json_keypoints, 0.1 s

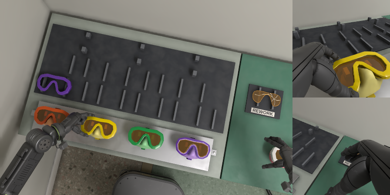R 482 -318 191, -1 46 -89, 100 3 0, 81, tips 12 -9 104, 18 87 105, 3 88 106, -10 88 102, -23 85 88. L 447 329 71, -5 -64 -76, -100 6 1, 46, tips 14 1 105, 13 -78 106, 5 -38 53, -9 -35 47, -18 -35 43. Base. Camera 446 114 1146, 14 2 -99, 21 -98 1
{"right": {"points": [483.8, -372.8, 297.5, 431.9, -319.4, 190.9, 532.4, -316.7, 190.6], "thumb": [12.3, -8.7, 103.8], "index": [17.6, 87.1, 104.9], "middle": [3.3, 87.7, 105.5], "ring": [-10.4, 88.2, 102.3], "little": [-23.1, 84.6, 87.6]}, "left": {"points": [452.9, 405.7, 162.4, 414.1, 330.7, 71.0, 480.2, 326.4, 70.5], "thumb": [14.0, 0.6, 105.1], "index": [12.8, -78.5, 105.7], "middle": [5.5, -38.1, 53.1], "ring": [-8.7, -35.0, 47.2], "little": [-18.3, -34.8, 43.1]}, "base": [0.0, 0.0, 0.000]}

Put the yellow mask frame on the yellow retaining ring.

{"right": {"points": [484.4, -372.7, 297.3, 432.3, -319.2, 190.7, 532.9, -316.5, 190.4], "thumb": [12.1, -8.7, 103.5], "index": [17.5, 86.5, 104.7], "middle": [3.4, 87.9, 105.5], "ring": [-10.3, 88.6, 102.3], "little": [-23.5, 86.3, 86.5]}, "left": {"points": [453.0, 405.5, 161.0, 421.8, 330.1, 69.5, 472.7, 326.8, 69.0], "thumb": [13.3, -9.6, 106.1], "index": [13.0, -68.4, 106.7], "ring": [-8.8, -35.1, 46.9], "little": [-17.9, -34.4, 43.1]}}
